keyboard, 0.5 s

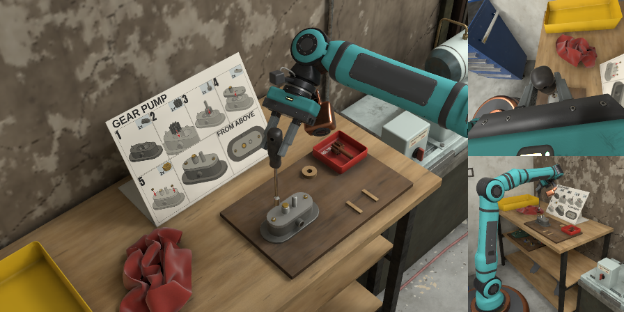R 27 888 961, -43 65 -63, -82 0 57, 33. Camera 1190, -5 69 73, 100 7 0

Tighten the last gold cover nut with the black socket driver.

> a2 f23 s1 q1 x10
